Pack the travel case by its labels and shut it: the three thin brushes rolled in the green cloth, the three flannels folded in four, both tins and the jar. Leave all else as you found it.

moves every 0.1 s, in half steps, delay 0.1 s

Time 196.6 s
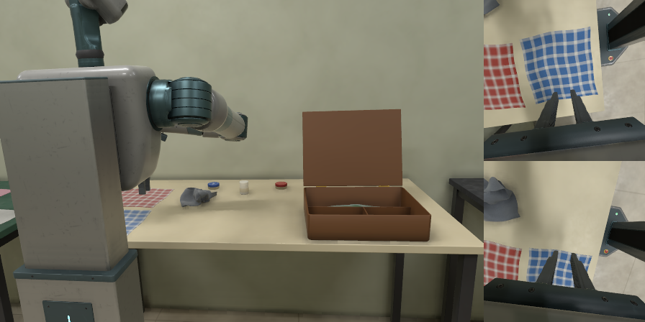C513 R403604577498600500487500401032e491547582 L346604585502600499487500401032e268514568

B504527500
B503518500
B501509500
hold
hold
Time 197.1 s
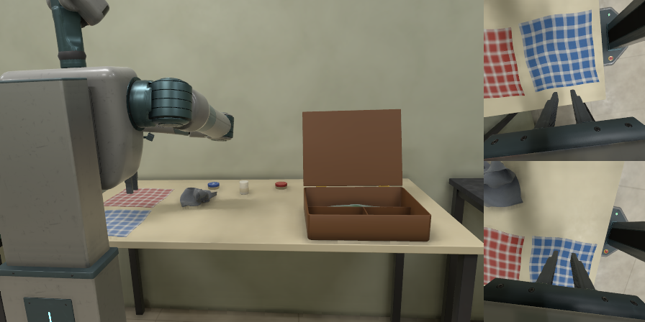C513 R393604580498600500487500401032e479547586 L336604588502600499487500401032e255514572

hold
hold
hold
hold
hold
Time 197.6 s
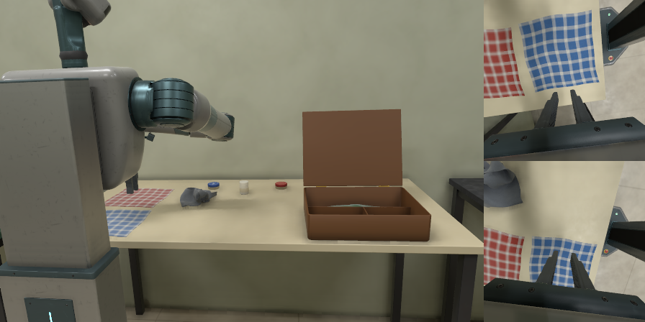C513 R393604580498600500487500401032e478547586 L336604588502600499487500401032e255514572

hold
R504518498 L504516496
R504538498500498500500 L503538494500498500500
R504560498 L505560491
R506570499500496500500 L507570491500496500500
